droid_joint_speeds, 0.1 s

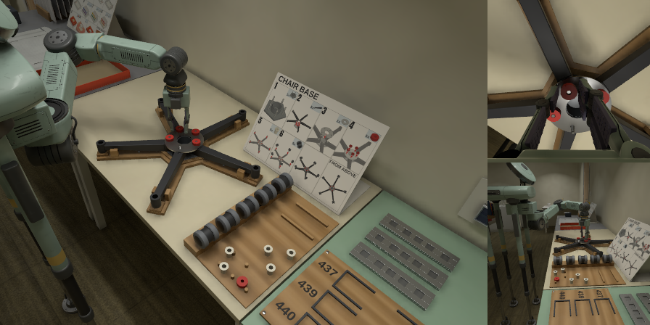R joints -62 109 80 119 69 89 -108, 630 -11 82, 0 0 -100, 75 -67 0, 34. Torso joints 531. Base. Camera 40 -884 828, 55 51 -66, 71 -70 6

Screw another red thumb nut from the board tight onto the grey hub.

[-0.01, 0.06, 0.01, -0.01, -0.04, -0.03, -1.91, 0.71, -0.008, 0.000, 0.000, 0.00]
